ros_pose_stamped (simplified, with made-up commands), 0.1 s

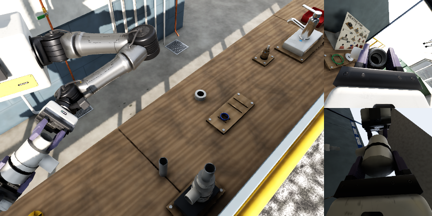R 537 38 288, -23 85 47, -54 -51 67, 67. L 514 137 345, 84 -51 20, -48 -52 71, 42. Base. Camera 934 282 901, -55 26 -80, 43 90 0
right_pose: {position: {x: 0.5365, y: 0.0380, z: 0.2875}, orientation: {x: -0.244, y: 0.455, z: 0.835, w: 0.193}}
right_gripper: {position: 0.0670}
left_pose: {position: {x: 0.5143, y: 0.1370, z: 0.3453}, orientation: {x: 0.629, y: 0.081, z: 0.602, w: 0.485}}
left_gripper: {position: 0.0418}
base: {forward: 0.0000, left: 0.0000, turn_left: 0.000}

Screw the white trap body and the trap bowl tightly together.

right_pose: {position: {x: 0.5369, y: 0.0389, z: 0.2885}, orientation: {x: -0.125, y: 0.500, z: 0.857, w: -0.015}}
right_gripper: {position: 0.0575}
left_pose: {position: {x: 0.5133, y: 0.1358, z: 0.3459}, orientation: {x: 0.587, y: -0.004, z: 0.633, w: 0.505}}
left_gripper: {position: 0.0319}
